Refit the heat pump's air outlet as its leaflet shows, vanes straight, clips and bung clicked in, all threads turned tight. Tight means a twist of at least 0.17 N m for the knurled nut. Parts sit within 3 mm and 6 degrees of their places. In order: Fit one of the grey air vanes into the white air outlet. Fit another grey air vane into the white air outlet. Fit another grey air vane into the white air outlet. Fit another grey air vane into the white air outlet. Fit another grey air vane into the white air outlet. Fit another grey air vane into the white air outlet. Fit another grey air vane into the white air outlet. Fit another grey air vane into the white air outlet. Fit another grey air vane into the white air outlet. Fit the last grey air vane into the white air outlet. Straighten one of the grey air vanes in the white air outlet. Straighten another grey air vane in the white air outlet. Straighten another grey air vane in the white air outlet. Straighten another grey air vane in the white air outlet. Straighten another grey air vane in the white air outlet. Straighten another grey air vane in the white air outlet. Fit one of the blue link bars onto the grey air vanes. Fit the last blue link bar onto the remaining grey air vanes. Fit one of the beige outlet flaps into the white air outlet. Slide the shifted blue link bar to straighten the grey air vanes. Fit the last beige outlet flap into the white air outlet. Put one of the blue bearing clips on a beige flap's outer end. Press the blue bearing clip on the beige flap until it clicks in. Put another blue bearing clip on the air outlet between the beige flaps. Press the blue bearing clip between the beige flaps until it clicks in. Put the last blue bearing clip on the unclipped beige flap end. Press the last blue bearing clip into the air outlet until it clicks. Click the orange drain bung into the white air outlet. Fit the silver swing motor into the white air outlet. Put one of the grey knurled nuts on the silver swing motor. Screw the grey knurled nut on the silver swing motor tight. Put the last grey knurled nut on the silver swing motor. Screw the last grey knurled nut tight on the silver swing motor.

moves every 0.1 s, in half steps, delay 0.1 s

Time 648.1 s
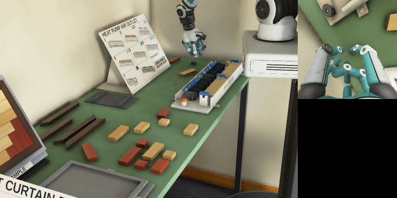C524 R557660755515598510407511536032t500473647i523493647m488483593r486520647l475492647e579535674

R507492501481518531500
R503496498488510520500
hold
R501496497
hold
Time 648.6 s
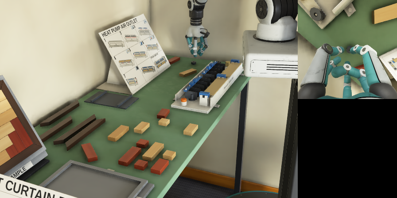C524 R557659755500600500410500544032t500473647i523493647m488483593r486520647l475492647e584536677

hold
Rt500498500i504499500m519526546r498503500l498500500
Rt500495500i507497500m525535550r496506500l494498500
Rt500492500i509497500m529540542r494508500l492498500
Rm521530518
Rl496499500
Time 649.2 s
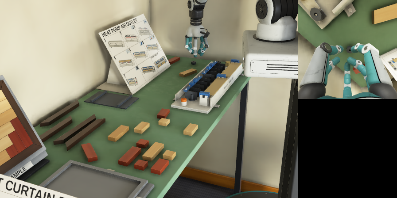C524 R557659755500600500410500544041t500467647i530490647m512517642r481526647l469490646e584536677

hold
hold
Rm501501500
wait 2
R498498497t500498500i502499500m502502500r499502500l498499500
R495500496
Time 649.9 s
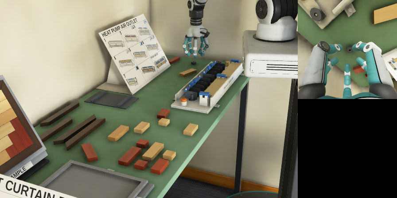C524 R557659755500600500410500544055t500465647i533489647m521528647r479528647l466489646e584536677

R493508495i502499500
R490518494500502500500
R493522495
R498520497
R501510497
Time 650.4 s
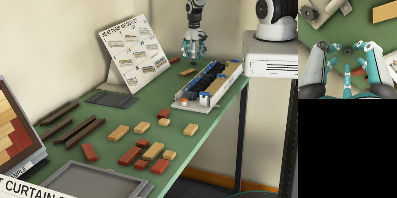C524 R555663754500600500410500544058t500463647i535488647m522530647r479530647l465489647e583538677

hold
hold
hold
R502504499t500503500i497501500m499498500r501498500l502501500
R500510500500498500500t500506500i494502500m497496500r504495500l505502500
R500520500t500509500i491503500m495493500r505492500l508503500
